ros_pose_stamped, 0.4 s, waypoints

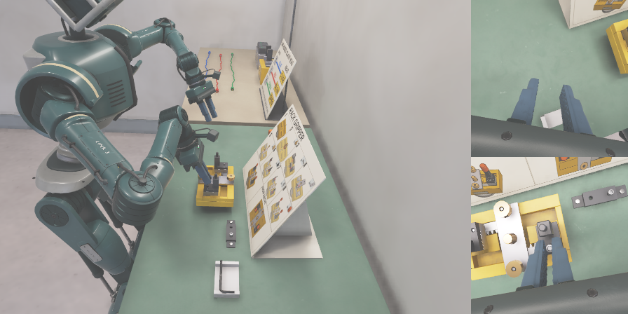R 383 -130 116, 42 0 -91, 0 -100 0, 8. L 377 203 160, 41 -22 -89, -50 -87 -2, 29. Base. Camera 435 -957 705, 3 85 -53, 100 -1 5
right_pose: {position: {x: 0.3825, y: -0.1298, z: 0.1161}, orientation: {x: -0.976, y: -0.002, z: -0.217, w: 0.001}}
right_gripper: {position: 0.0083}
left_pose: {position: {x: 0.3765, y: 0.2027, z: 0.1596}, orientation: {x: 0.938, y: -0.253, z: 0.231, w: 0.053}}
left_gripper: {position: 0.0291}
base: {forward: 0.0000, left: 0.0000, turn_left: 0.000}

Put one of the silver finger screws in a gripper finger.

right_pose: {position: {x: 0.3835, y: -0.1291, z: 0.1037}, orientation: {x: -0.976, y: -0.002, z: -0.217, w: 0.001}}
right_gripper: {position: 0.0000}
left_pose: {position: {x: 0.3765, y: 0.2028, z: 0.1595}, orientation: {x: 0.938, y: -0.253, z: 0.231, w: 0.053}}
